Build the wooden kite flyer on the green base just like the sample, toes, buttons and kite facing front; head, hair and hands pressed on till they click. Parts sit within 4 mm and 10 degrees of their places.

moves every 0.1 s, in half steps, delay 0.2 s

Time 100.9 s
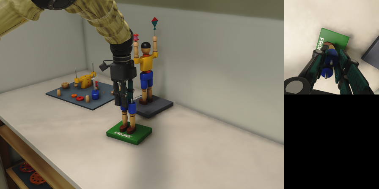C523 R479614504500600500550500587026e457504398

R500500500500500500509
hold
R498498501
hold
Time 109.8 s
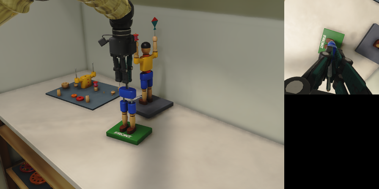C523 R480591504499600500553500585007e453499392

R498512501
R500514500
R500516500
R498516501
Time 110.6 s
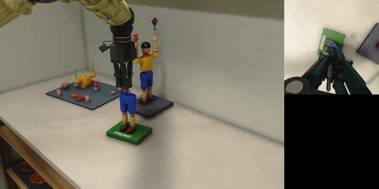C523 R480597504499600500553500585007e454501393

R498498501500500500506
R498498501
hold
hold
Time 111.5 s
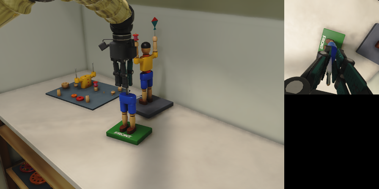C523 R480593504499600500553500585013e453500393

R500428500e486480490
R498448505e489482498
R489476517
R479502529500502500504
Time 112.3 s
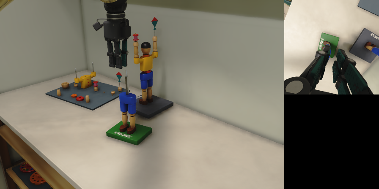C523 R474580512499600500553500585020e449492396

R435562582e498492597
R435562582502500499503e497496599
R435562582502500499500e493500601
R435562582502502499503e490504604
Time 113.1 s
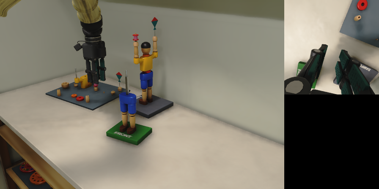C523 R447607548500600499555501584034e447490441

R435562582503500501500
R438562581502502499503e472532602
R440560580e472536596
R443556575e469536589
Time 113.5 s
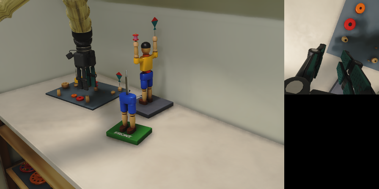C523 R433621566500600499555501584041e442495465

R452544561e472530568
R467532542e480524548
R481522524e489516528
R492520512e497512514
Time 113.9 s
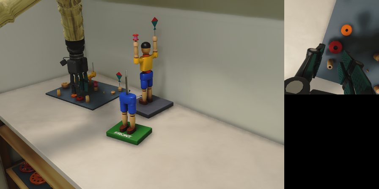C523 R422632581500600499555501583041e435503484

R497514503
R500508500
hold
hold
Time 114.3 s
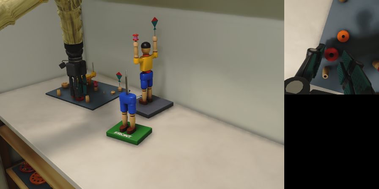C523 R420636584500600500555500583041e434506489

hold
R500518500
R500534500
R500528500
R501512502
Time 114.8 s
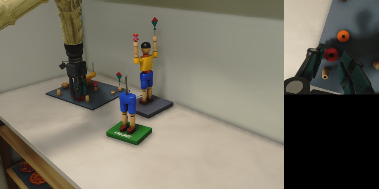C523 R420638584500600500555500583041e434506490

hold
hold
hold
R499500498500500500485
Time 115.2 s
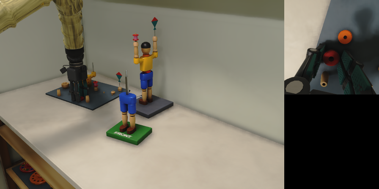C523 R420642584500600500555500583041e434509491

hold
R500498500
hold
R500498500
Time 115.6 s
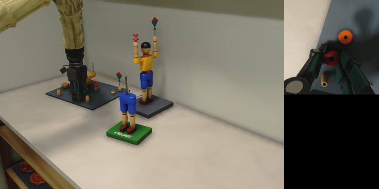C523 R420642583500600500555500583033e434508491

R500484500
R500466500500500500490
R504444494
R511430483e509464460
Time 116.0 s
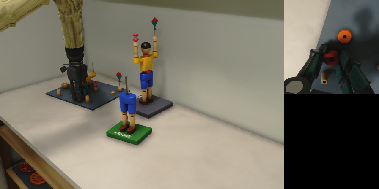C523 R421640584500600500555500583033e434508490

R525420465e519460437
R542420446e525458420
R555430430e530462410
R560440422e532468404
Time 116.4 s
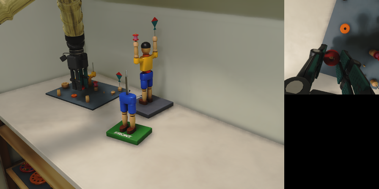C523 R425624578500600501555499583033e435500481

R563444417e530472399
R565442416e528476398
R565442416e525482397
R565442418e521486396
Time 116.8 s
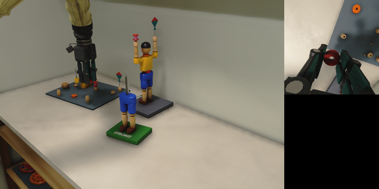C523 R438610560500600501555499583033e442492459

R565442416e516490396
R565442416e514494396
R566442415e511498400
R565442418e510502400
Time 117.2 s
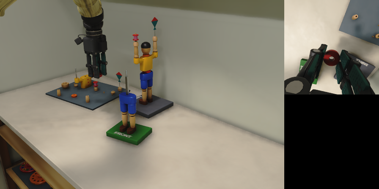C523 R452597542500600501555499583033e447489435

R565442418e506506404
R565442416e503508407
R563442417e500512410
R562446421e499514417
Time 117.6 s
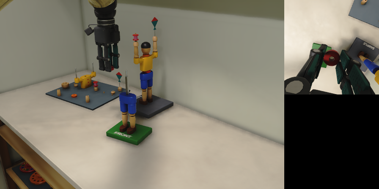C523 R467584523500600501555499583033e449489412

R555452430e496514433
R545462444e496510450
R529480463e499508468
R516498479
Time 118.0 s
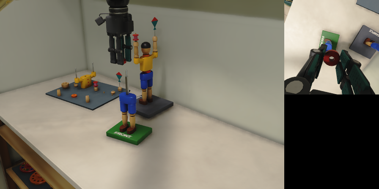C523 R479573506499600501556499583033e449493393

R509512490
R503516497
R498512501
R498506501
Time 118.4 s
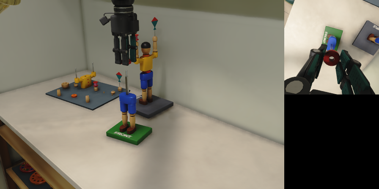C523 R483573502500600500556500583033e449495388

hold
hold
hold
hold
hold
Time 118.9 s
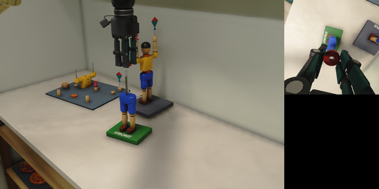C523 R483575502500600500556500583033e450495388

R497498503
hold
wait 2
R497506499
R497514499
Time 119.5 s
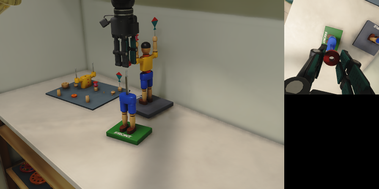C523 R483575502500600500556500583033e450495389

R499516498
R500514500
R498512501
R498512501
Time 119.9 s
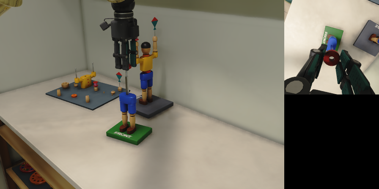C523 R483577502500600500556500583033e450496389

R500514500
R499516498
R497510499
R498502501
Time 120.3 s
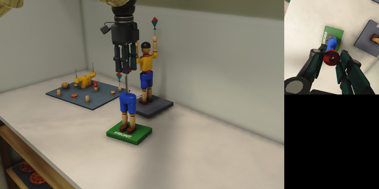C523 R483581502500600500556500583033e451497389

hold
hold
R500518500e506512500
R500540500e511518502
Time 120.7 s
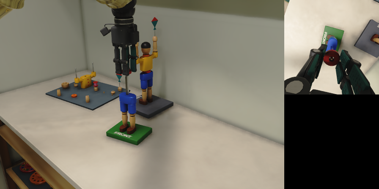C523 R483582502500600500556500583033e451497389

R498556501e513520506
R498562501
R497558499
R497548499
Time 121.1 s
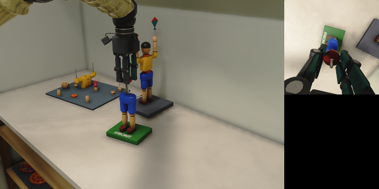C523 R483591502500600500556500583033e453500390

R498534501
R498520501
R498508501
R498500501500500500510
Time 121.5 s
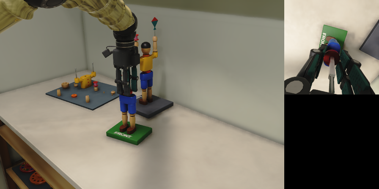C523 R483601502500600500556500583033e455503392

R498498501500500500509
hold
hold
hold
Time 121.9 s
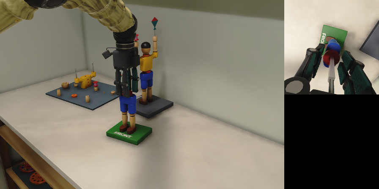C523 R483602502500600500556500583042e455503393

hold
R498478501e498500490
R498454501
R498428501
R495408508500498500500e482472492
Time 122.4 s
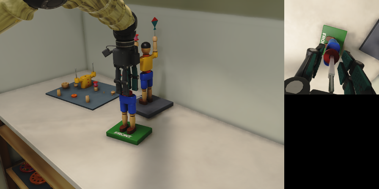C523 R483599502500600500556500583042e455503392

R485400527500492500500e483466511
R476408545499484498500e483460534
R465430571499476498500e486460559
R455454590498470501500e489466579
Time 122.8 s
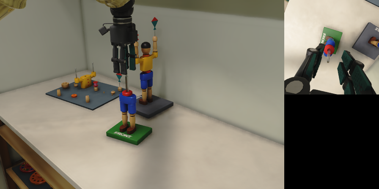C523 R481579506500600501552499585042e451497391

R450486600500468500500e494476592
R448514601501466502500e500488596
R448528601501464502500e501496598
R447536603502464499500e499502599
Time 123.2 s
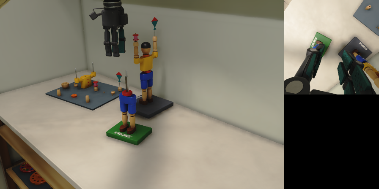C523 R471571526500600500531500595042e449489407

R447538603502464499500e497508599
R446536601503464501500e495514600
R448536601503466501500e492518599
R448538601503466501500e489520600
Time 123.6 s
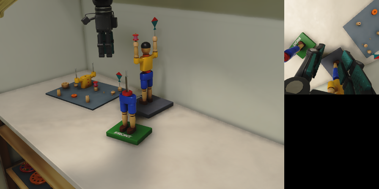C523 R460579548500600499504501600042e448489431

R447538603502466499500e484524600
R447538603502464499500
R449538603502464499500
R451538602503466501500
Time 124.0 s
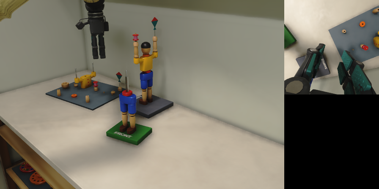C523 R448587571500600499477501597042e445493454

R449538603503466501500
R449538603504464499500e471546594
R449536603504464499500e466550592
R450536600502466499500e460552592
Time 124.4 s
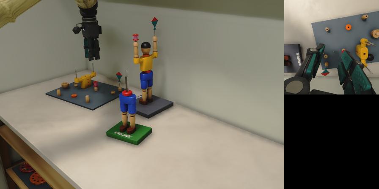C523 R437595594500600499452501588042e439501477

R451536597502466499500e457554589
R453534592502468499500e454554581
R464528574502476499500
R475522552502482499500
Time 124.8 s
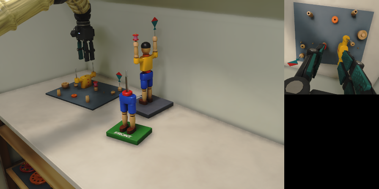C523 R426603616500600499430500572042e430513498

R487518528504490499500
R496518512504496499500
R499514503
R500510500
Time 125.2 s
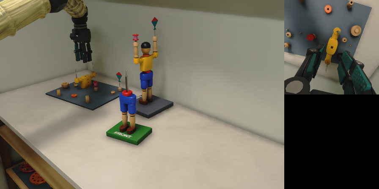C523 R421607626500600500423500564042e423521509

hold
hold
hold
hold
hold
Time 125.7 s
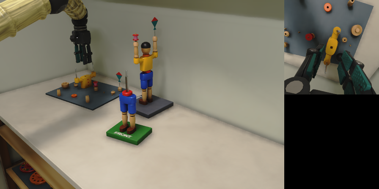C523 R421609626500600500422500563042e423522509

R502500499
hold
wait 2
R497516499
R496536500
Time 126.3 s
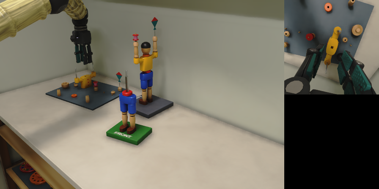C523 R421609626500600500423500563042e423522509

R496556500
R498566501
R500570500e506540511
R499564498
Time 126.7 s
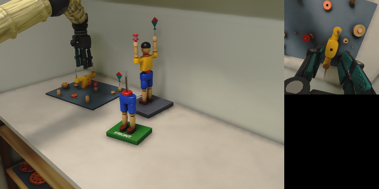C523 R420616626500600500422500563042e423525510

R499548498500500500500
R500532500
R500518500
R500510500
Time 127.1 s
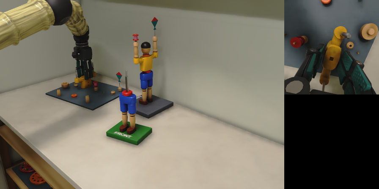C523 R420630626500600500422500563042e424532513

hold
hold
R497498499
hold
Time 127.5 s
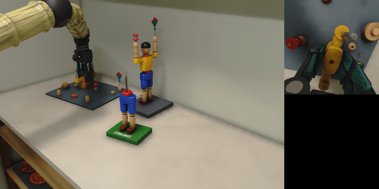C523 R421633626500600500422500563042e424534513

R500500500500500500485
hold
hold
hold
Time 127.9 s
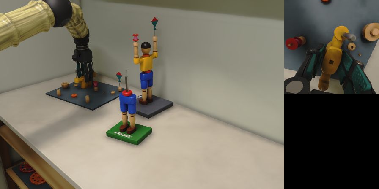C523 R420633626500600500422500563041e424533513

R500496500
R500482500
R499464498
R503440490500502500500
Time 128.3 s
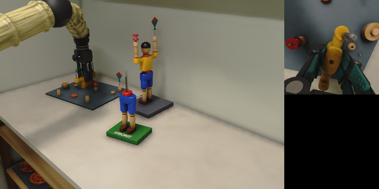C523 R421633626500600500422500563035e424533513

R509424479500506500500e515454471
R522416457500514500500e529442451
R535420433500522500500e539434432
R544434413498530501500e546434417
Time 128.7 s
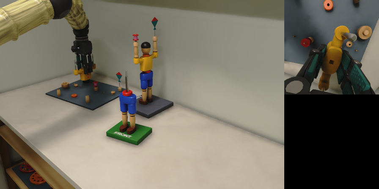C523 R422619623500600500425500566035e426526509

R549448403498532501500
R552454399498534501500
R553454397498534501500
R552452395498534501500e539454400
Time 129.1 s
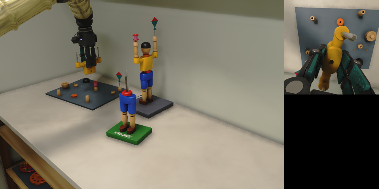C523 R432606603500600501441499581035e435511491

R552452395498534501500
R552454395498534501500
R553454397498534501500
R553454397496536501500e521472398
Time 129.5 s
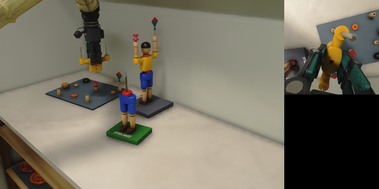C523 R444596580500600501464499593035e443500469

R552454395496536501500e519476397
R553454397498534501500e514478394
R553452397497534499500e509482394
R553454397497534499500
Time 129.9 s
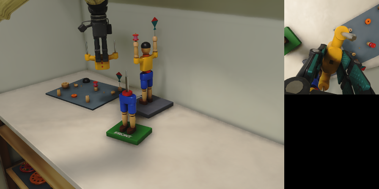C523 R455586557500600501490499600035e448493445

R553454397498534501500
R553454397498534501500
R553454397497534499500e499498400
R551452397496534500500e498504403
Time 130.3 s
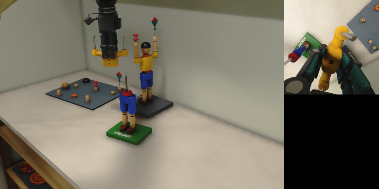C523 R467576534500600501516499599035e449490421

R550454400497534499500e495508408
R546460412497530499500
R536468426498526501500
R526482450498518501500
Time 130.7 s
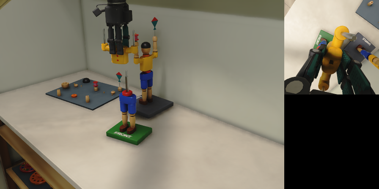C523 R478566512500600501541499591035e449491398

R515498471497510499500
R506510487
R501516497
R500512500
